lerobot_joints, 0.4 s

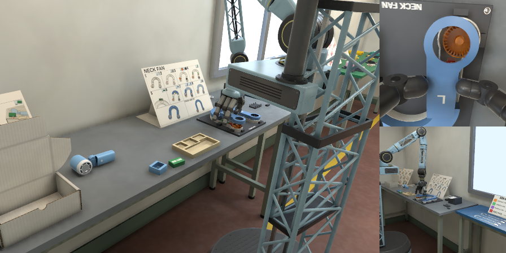R joints 0 51 -16 136 -61 -14 -51, 448 -108 67, 0 -1 -100, -20 98 0, 32, tips 0 -29 158, 30 103 172, 0 26 160, -30 104 172. Torso joints 677. Base. Camera -572 961 626, 72 -57 -40, -59 -80 7
{"j1.pos": 0.1, "j2.pos": 51.3, "j3.pos": -15.7, "j4.pos": 136.4, "j5.pos": -61.1, "j6.pos": -13.6, "j7.pos": -51.4, "grip.pos": 21, "thumb_x.pos": 0.0, "thumb_y.pos": -29.3, "thumb_z.pos": 158.0, "index_x.pos": 30.3, "index_y.pos": 103.2, "index_z.pos": 172.3, "middle_x.pos": 0.0, "middle_y.pos": 25.8, "middle_z.pos": 160.0, "ring_x.pos": -30.3, "ring_y.pos": 103.6, "ring_z.pos": 171.8, "t1.pos": 676.8, "forward.pos": 0.0, "left.pos": 0.0, "turn_left.pos": 0.0}

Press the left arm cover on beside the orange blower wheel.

{"j1.pos": -2.3, "j2.pos": 54.6, "j3.pos": -16.6, "j4.pos": 135.7, "j5.pos": -58.0, "j6.pos": -16.3, "j7.pos": -52.4, "grip.pos": 11, "thumb_x.pos": 0.0, "thumb_y.pos": -13.2, "thumb_z.pos": 151.0, "index_x.pos": 30.3, "index_y.pos": 98.3, "index_z.pos": 174.6, "middle_x.pos": 0.0, "middle_y.pos": 1.7, "middle_z.pos": 147.0, "ring_x.pos": -30.3, "ring_y.pos": 97.2, "ring_z.pos": 174.5, "t1.pos": 676.8, "forward.pos": 0.0, "left.pos": 0.0, "turn_left.pos": 0.0}
